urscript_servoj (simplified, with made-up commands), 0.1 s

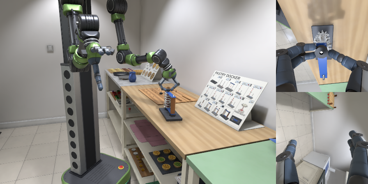R joints 35 9 121 0 -106 -1, 533 -537 375, 74 -50 -45, 37 -25 89, 126, tips 0 -75 146, 12 74 147, -12 74 147. L joints -18 7 94 -28 -73 -132, 549 118 152, -1 -1 -100, 88 47 -1, 26, tips 0 22 129, 12 -21 131, -12 -21 131. Torso joints 824. Base. Camera 966 -1069 482, -46 85 -26, 88 48 1
right: servoj([0.6138, 0.1529, 2.1085, 0.0036, -1.8566, -0.0121])
right: rq_move(0)
right: set_thumb([0.000, -0.075, 0.146])
right: set_index([0.012, 0.074, 0.147])
right: set_middle([-0.012, 0.074, 0.147])
left: servoj([-0.3158, 0.1266, 1.6349, -0.4925, -1.2778, -2.3097])
left: rq_move(202)
left: set_thumb([0.000, 0.022, 0.129])
left: set_index([0.012, -0.021, 0.131])
left: set_middle([-0.012, -0.021, 0.131])
set_torso([0.824])
set_base([0.000, 0.000, 0.0000])

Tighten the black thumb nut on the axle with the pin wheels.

left: servoj([-0.3590, 0.2395, 1.4884, -0.6929, -1.6439, -1.7265])
left: rq_move(201)
left: set_index([0.012, -0.022, 0.131])
left: set_middle([-0.012, -0.022, 0.131])
set_base([0.000, 0.000, 0.0001])
